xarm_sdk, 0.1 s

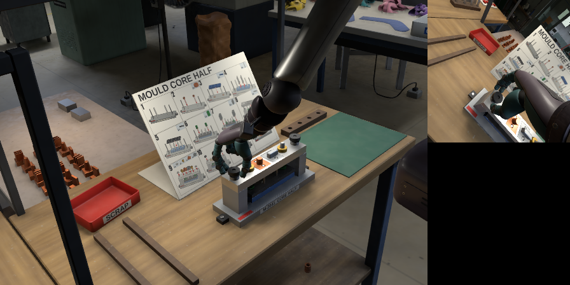R 521 227 129, 0 -1 -100, 88 48 -1, 34, tips 15 22 124, 23 72 126, 7 71 125, -10 40 66, -21 39 59. Base. Camera -212 664 702, 76 -41 -50, -50 -87 -6
arm.set_servo_cartesian([520.8, 226.9, 128.6, -179.6, 0.4, 118.6])
arm.set_gripper_position(305)
arm.move_thumb(15.0, 22.1, 124.1)
arm.move_index(23.4, 71.6, 125.9)
arm.move_middle(6.7, 71.4, 125.0)
arm.move_ring(-9.7, 40.2, 66.1)
arm.move_little(-21.1, 39.1, 59.5)
base.move(0.0, 0.0, 0.0)

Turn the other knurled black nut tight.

arm.set_servo_cartesian([523.5, 226.1, 128.7, -179.9, 0.2, 150.6])
arm.set_gripper_position(303)
arm.move_thumb(14.8, 21.7, 123.5)
arm.move_index(23.5, 71.5, 125.9)
arm.move_middle(6.7, 71.2, 124.9)
arm.move_ring(-9.8, 40.1, 65.6)
arm.move_little(-20.9, 39.5, 59.7)
base.move(0.1, 0.0, 0.0)
